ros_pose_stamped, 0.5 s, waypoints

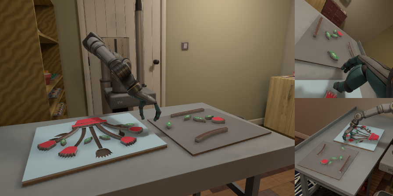R 536 8 67, 0 0 -100, 52 86 0, 38, tips 12 14 105, 18 65 106, 3 65 105. Base. Camera 1211 -233 329, -92 32 -24, 33 94 -2
pose: {position: {x: 0.5359, y: 0.0083, z: 0.0673}, orientation: {x: -0.268, y: -0.964, z: 0.001, w: 0.001}}
gripper: {position: 0.0385}
thumb: {thumb_x: 0.0125, thumb_y: 0.0137, thumb_z: 0.1046}
index: {index_x: 0.0175, index_y: 0.0648, index_z: 0.1057}
middle: {middle_x: 0.0033, middle_y: 0.0649, middle_z: 0.1054}
base: {forward: 0.0000, left: 0.0000, turn_left: 0.000}

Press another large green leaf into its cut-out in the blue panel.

pose: {position: {x: 0.5312, y: 0.1028, z: 0.0454}, orientation: {x: -0.238, y: -0.971, z: -0.002, w: 0.002}}
gripper: {position: 0.0382}
thumb: {thumb_x: 0.0127, thumb_y: 0.0139, thumb_z: 0.1047}
index: {index_x: 0.0175, index_y: 0.0648, index_z: 0.1056}
middle: {middle_x: 0.0034, middle_y: 0.0646, middle_z: 0.1054}
